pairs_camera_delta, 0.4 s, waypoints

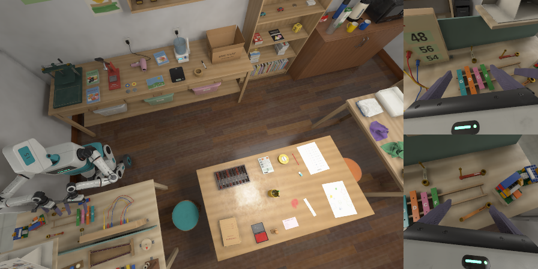R -1294 686 1449, -8 79 61, -98 -17 10, 118. L -1059 665 1415, -4 94 34, -99 1 -15, 118. Base. Camera 1698, -2 -36 -93

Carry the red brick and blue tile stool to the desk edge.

R: position x=-130 y=+63 z=-22 rotation rx=+1.1 ry=+9.0 rz=+24.0 | L: position x=-65 y=-46 z=+98 rotation rx=+20.2 ry=-2.1 rz=-16.9
